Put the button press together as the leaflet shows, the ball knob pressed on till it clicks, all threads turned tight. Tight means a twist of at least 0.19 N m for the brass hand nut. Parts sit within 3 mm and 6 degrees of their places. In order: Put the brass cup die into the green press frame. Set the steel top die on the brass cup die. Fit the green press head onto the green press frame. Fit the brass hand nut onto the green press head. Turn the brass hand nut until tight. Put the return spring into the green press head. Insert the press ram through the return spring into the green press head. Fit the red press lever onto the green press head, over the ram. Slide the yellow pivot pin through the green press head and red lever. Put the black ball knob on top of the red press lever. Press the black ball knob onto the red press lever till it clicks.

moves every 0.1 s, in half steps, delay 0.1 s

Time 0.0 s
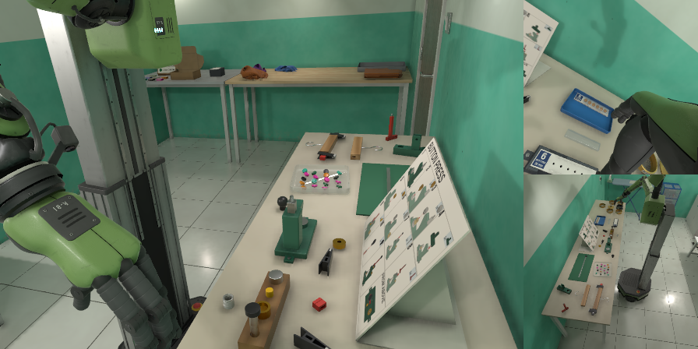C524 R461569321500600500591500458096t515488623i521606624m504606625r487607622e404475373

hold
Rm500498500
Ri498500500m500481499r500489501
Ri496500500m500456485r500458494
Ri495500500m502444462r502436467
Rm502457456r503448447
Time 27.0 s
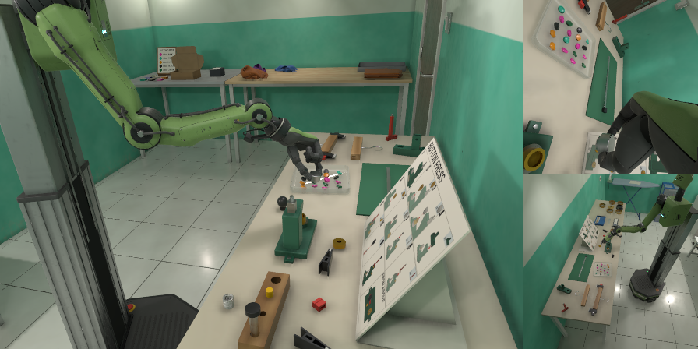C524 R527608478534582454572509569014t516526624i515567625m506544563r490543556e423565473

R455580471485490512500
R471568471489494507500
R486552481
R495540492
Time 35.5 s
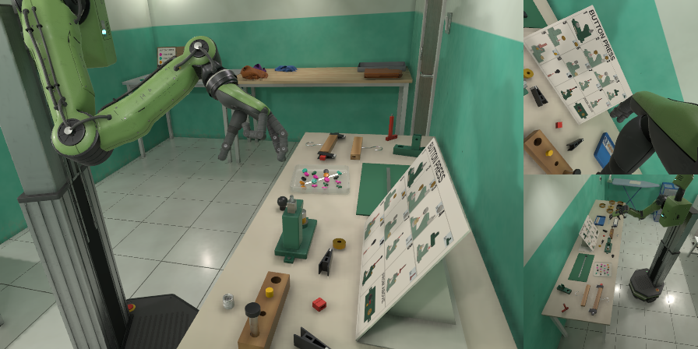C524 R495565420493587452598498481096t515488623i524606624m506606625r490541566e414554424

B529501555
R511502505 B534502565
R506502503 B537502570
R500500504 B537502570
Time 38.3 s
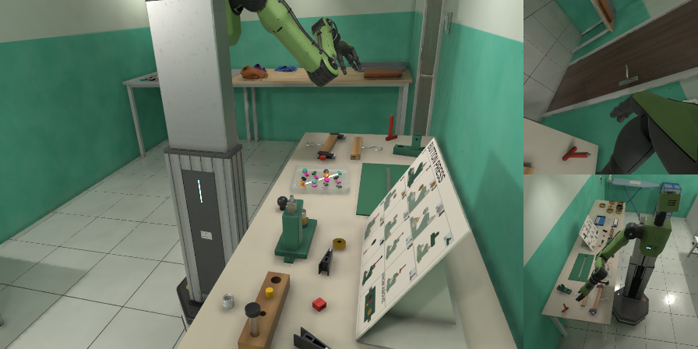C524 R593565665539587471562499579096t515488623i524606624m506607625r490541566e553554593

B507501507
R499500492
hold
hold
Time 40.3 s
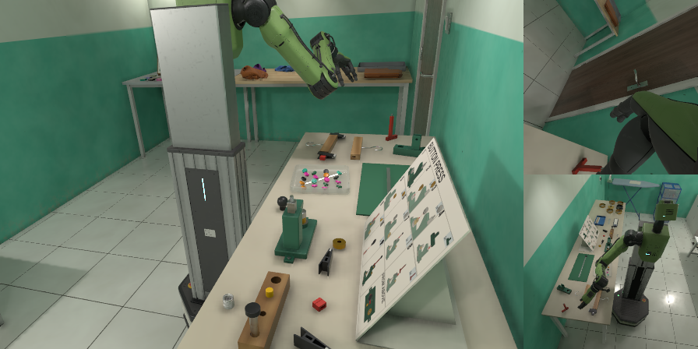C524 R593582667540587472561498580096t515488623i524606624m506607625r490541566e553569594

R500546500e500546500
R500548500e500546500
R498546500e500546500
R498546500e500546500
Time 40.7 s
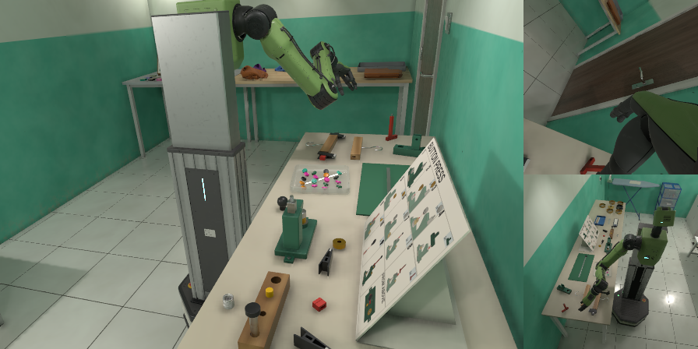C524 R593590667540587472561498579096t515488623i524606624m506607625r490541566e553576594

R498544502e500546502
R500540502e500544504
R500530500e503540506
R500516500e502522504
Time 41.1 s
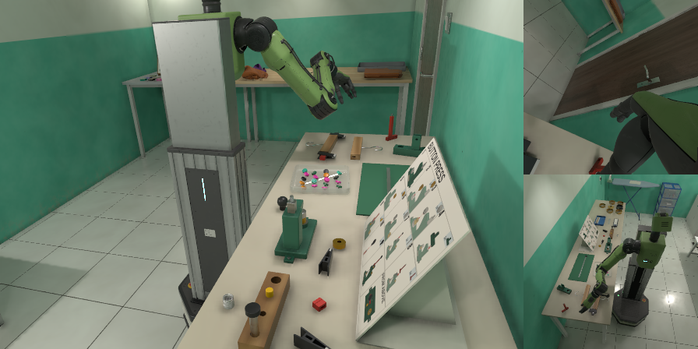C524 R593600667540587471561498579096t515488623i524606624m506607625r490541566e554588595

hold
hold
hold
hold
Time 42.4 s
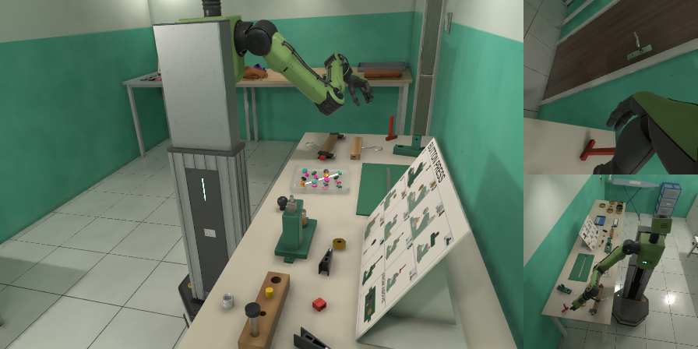C524 R612602661530587461581499559057t515511624i523582625m506584625r490541566e561582597

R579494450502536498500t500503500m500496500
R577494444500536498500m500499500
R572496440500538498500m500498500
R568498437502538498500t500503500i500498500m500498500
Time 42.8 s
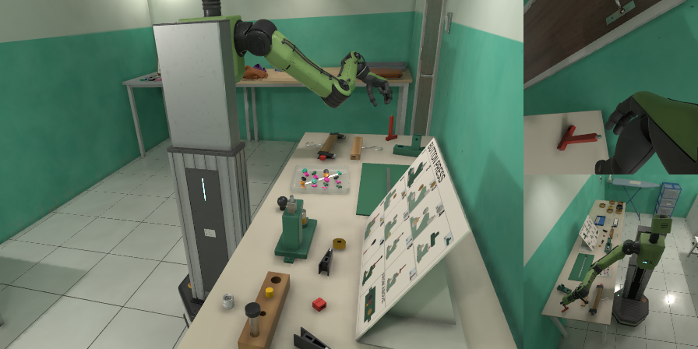C524 R630601649517587454595498532046t515516624i523577625m506578625r490541566e568574598

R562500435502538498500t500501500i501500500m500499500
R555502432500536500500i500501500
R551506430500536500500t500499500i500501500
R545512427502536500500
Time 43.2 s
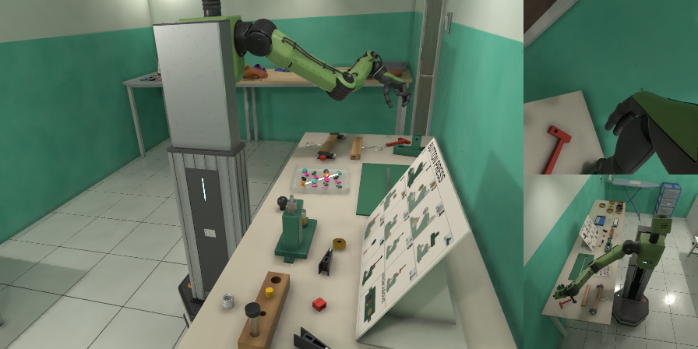C524 R643601635504588452600498505044t515518624i524577625m506577625r490541566e572568598

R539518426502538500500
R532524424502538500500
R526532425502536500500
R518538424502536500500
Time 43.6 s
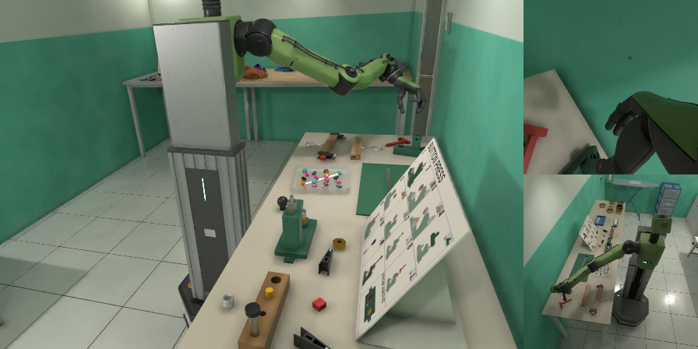C524 R650606620491589454597498478045t515517624i524577625m506577625r490541566e574564599

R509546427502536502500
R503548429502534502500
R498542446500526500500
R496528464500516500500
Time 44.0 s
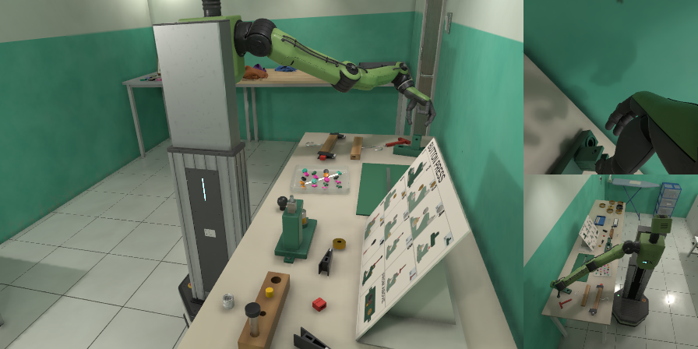C524 R652614606480589459590500456045t515517624i524577625m506577625r490541566e575562600

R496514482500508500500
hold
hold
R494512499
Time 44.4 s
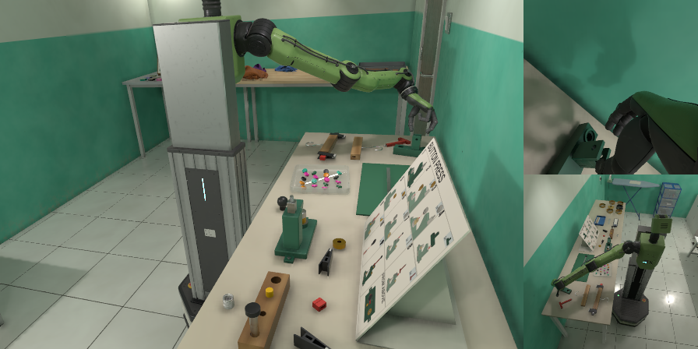C524 R651618602477589461586500449045t515517624i524577625m506577625r490541566e575562600

R492526497
R487540495
R487546491
R489542491
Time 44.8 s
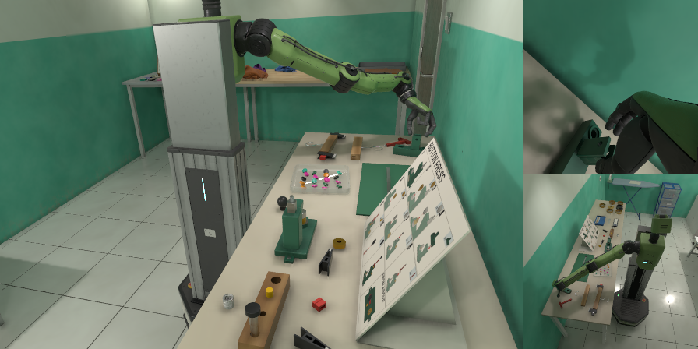C524 R649624601477589461586500449045t515517624i524577625m506577625r490541566e573565600

R493532491
R495518494
hold
hold
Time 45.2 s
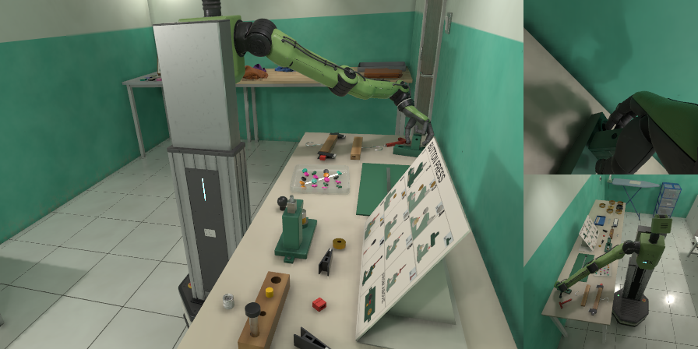C524 R648630599477589461586500449045t515517624i524577625m506577625r490541566e573566600

hold
Rt500505500i500495500m500495500
hold
Rt500505500i500495500m500495500
Rt500504500i500495500m500495500
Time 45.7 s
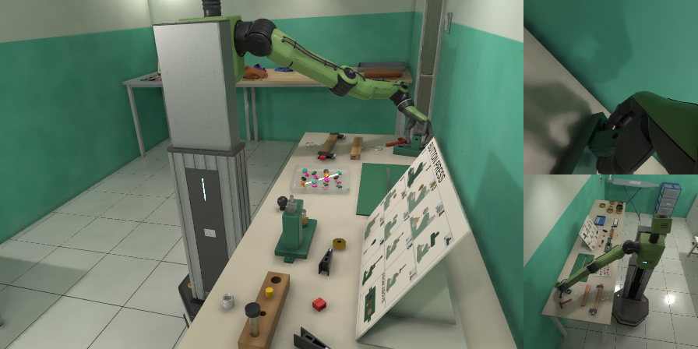C524 R648630599477589461586500449037t515521624i524573625m506572625r490541566e573566600

Rt500504500i500495500m500495500
Rt500504500i500495500m500495500
Rt500504500i500497500m500499500
Rt500504500i500500499
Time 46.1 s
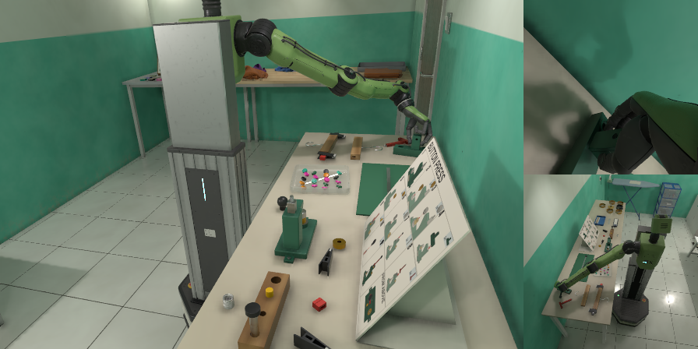C524 R648630599477589461586500449028t515525625i524568626m506568626r490541566e573566600

Rt500505499i500496499m500496499
Rt501518495i499489497m500489496r500500498
Rt503529489i498482495m499483493r500500497
Rt504533486i497481494m499482492
Rt504533486i497481494m499482492r500500497
Rr500500497
hold
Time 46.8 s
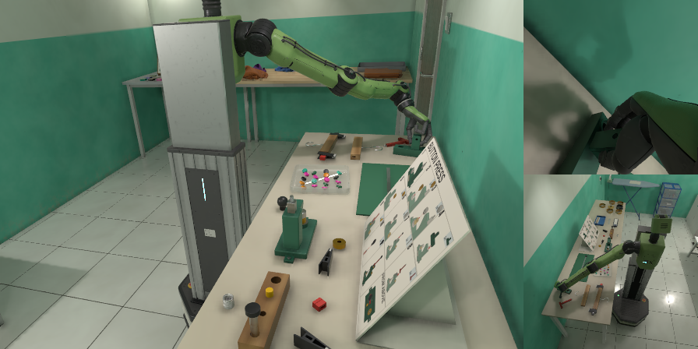C524 R648630599477589461586500449024t515528624i524567625m506567625r490541562e573566600

Rr500501497
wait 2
Rr500501497
hold
R498498502
hold
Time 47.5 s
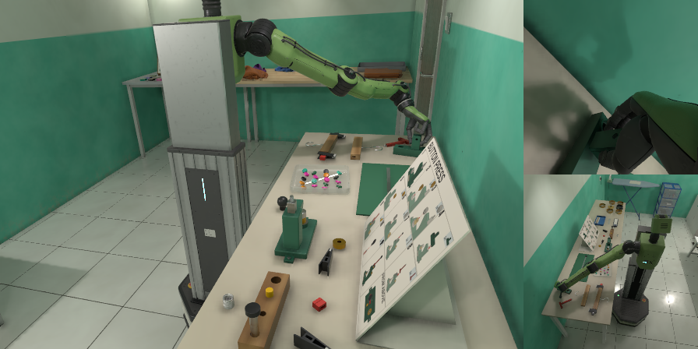C524 R648630599477589461586500449024t515528624i524567625m506567625r490542556e573566600

hold
R498484502498500500500
R498468502496502500500
R502446502494502501500
R500430504494502503500
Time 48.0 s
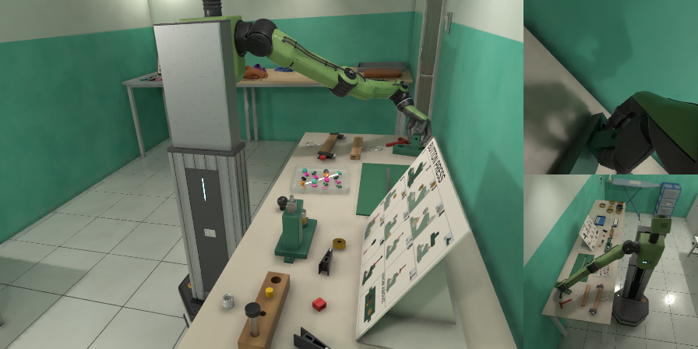C524 R648628599476588459586500449024t518527624i524567625m507565625r490542556e573566599

R491418529496496504500t498534486m499485494r500501499
R482420556497486506500
R474434583499474506500
R465450594500468504500
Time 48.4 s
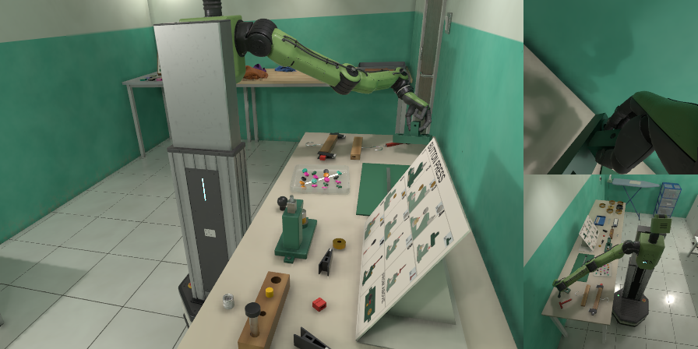C524 R647614607476586455589501454024t519527624i524567625m506565625r490543555e574564598

R456460599502464502500t497534486m499485493
R450464596504464502500
R443472592506464501500
R437478591506462501500
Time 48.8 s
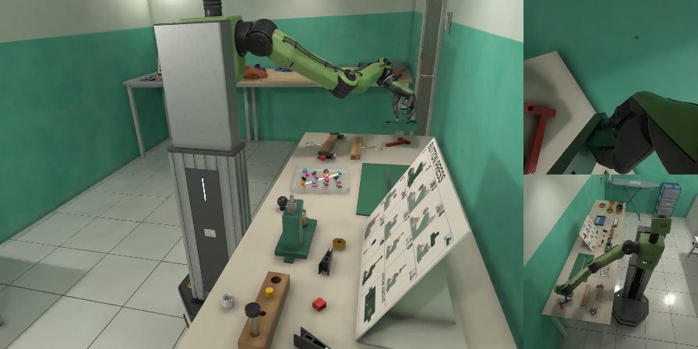C524 R638608626487587452598503479024t518527624i524567625m506565625r490543555e570570599

R433484587508462501500t496534486
R428484584508464503500
R426484582509466505500
R427484576509466505500
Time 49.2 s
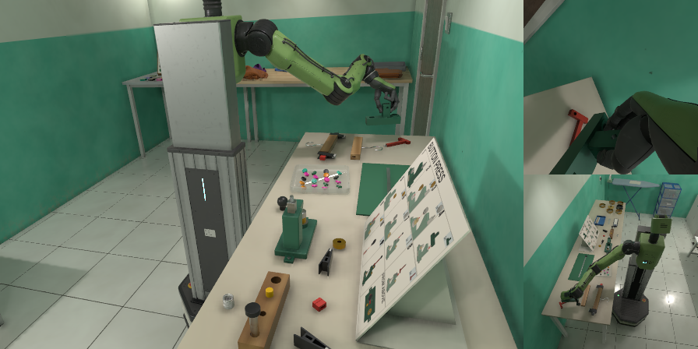C524 R625606644499589454600504506024t517527624i523567625m506565625r490543555e566576600

R444486558507474505500
R462486538504484504500
R480488520502492502500
hold
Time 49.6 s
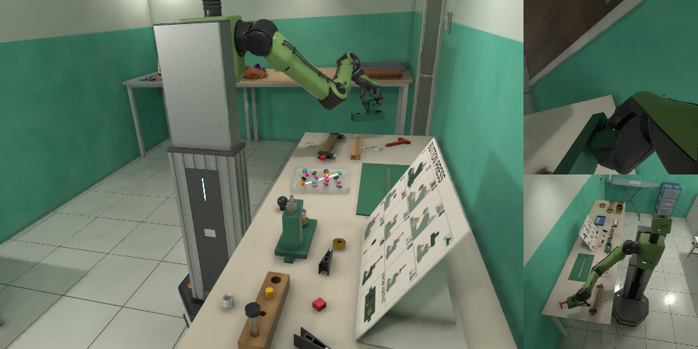C524 R615605654503591458597506522024t516527624i523566625m506565625r490543555e563579602

hold
hold
hold
hold
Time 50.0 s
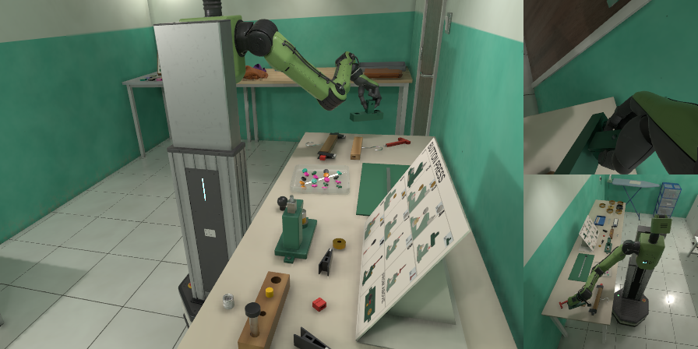C524 R615605654504591458597507523024t515527624i523566625m506566626r490543555e563580602

R494490503500500502500
hold
hold
hold
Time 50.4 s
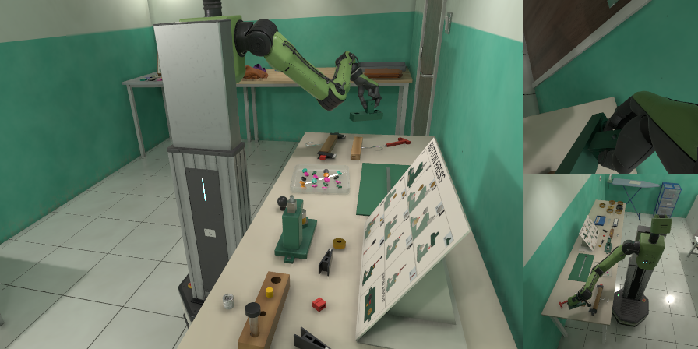C524 R615605654503591458597507523024t515527624i523566625m506566625r490543555e562580603

R496486500
R496478500e502486502
R496462502e500470502
R496450500e500456502
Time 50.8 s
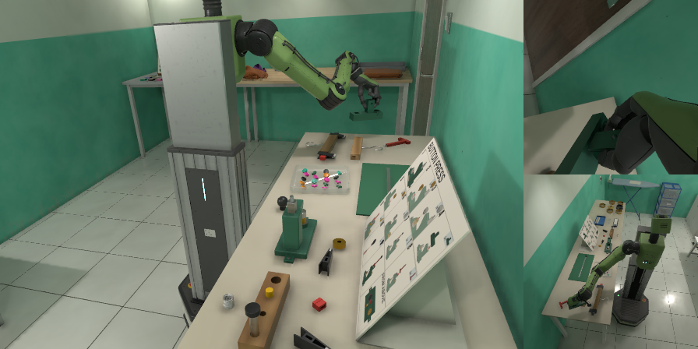C524 R615603655503591458597507523024t515527624i523566625m506566625r490543555e562577603

R496440500e502450504
R496430500e505448506
R496432500e505450506
R496442500e502452504
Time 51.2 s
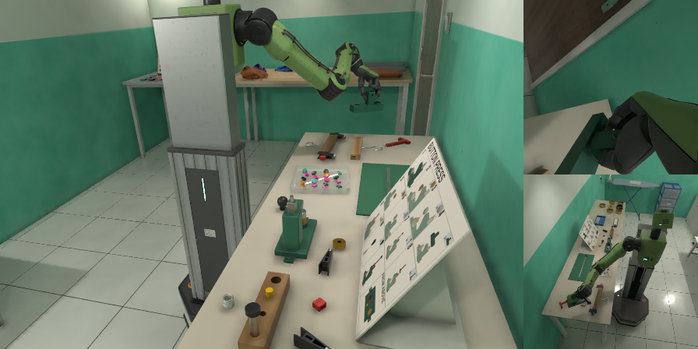C524 R615592655503591458597507523024t515527624i523566625m506566626r490543555e563566603

R496446500e500452502
R496446500e500452502
R496442500e502452504
R496444500t498534485i498483494e502452504
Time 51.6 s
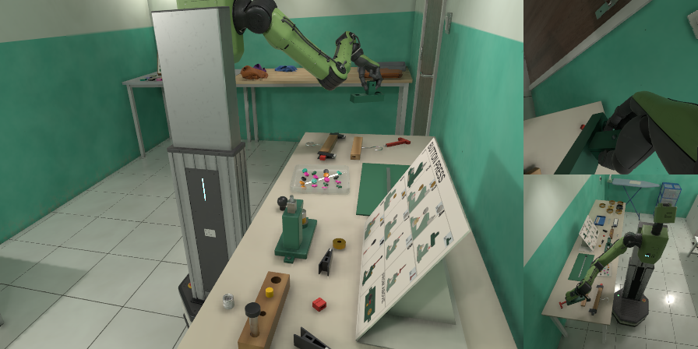C524 R615582655503591458597507523024t515527624i523566625m506566625r490543555e563557603

R496444500e502452504
R496446500e502452502
R496452500e500454502
R496464500e498462500
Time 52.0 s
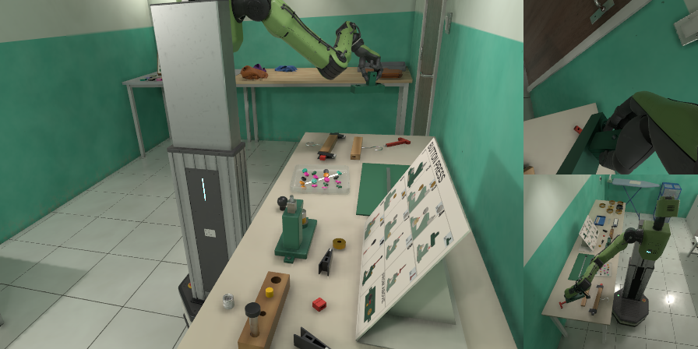C524 R615573655503591458597507523024t514527624i524566625m506566626r490543555e563547603

R496478500
hold
hold
hold
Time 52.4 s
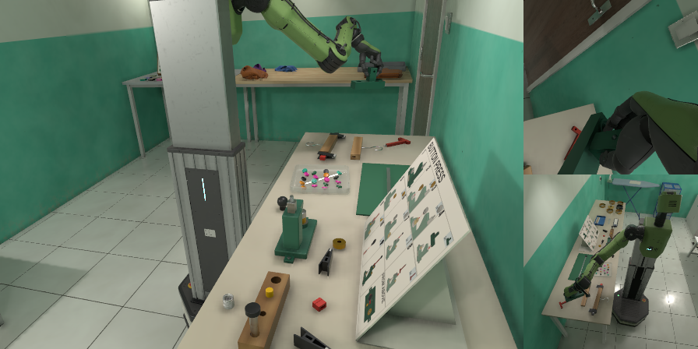C524 R615571654503591458597507523024t513527624i524566625m506566626r490543555e562545603

hold
hold
B508500498
Rt501533486m500483492 B522500494
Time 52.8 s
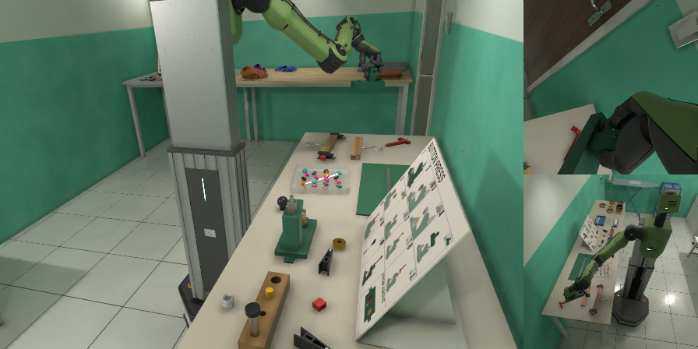C524 R615570655503591459597507523024t513527624i524566625m506566626r490543555e563545603

B539500489
B550499485
B554499484
B551499485
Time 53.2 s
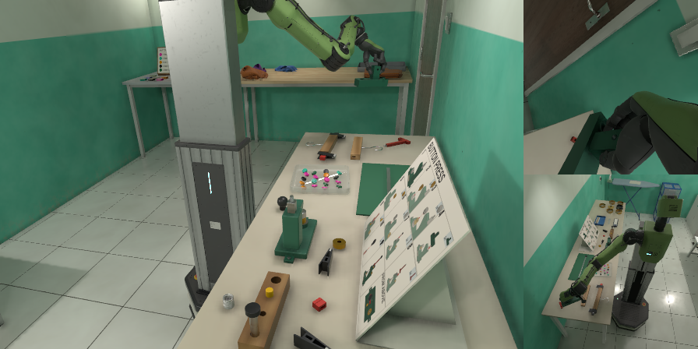C524 R624571667502591458598507519024t514527624i524566625m508566625r490543555e570545617

B542499489
B527500492
Rt501534486 B509500499
B489500509
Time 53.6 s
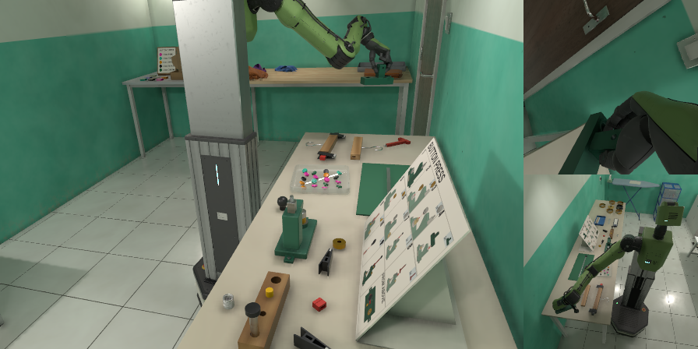C524 R631571675500591458598507517024t514527624i524566625m508566625r490543555e574545626

B471499522
B456499533
R489484495 B449498538
B449498538
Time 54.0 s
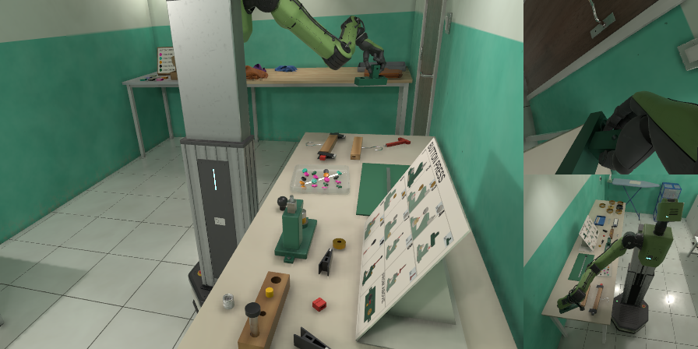C524 R619570673504591458597507525024t514527624i524566625m508566625r490543555e568545620

Rt502534486 B457498533
B469499522
B486500509
R501494506
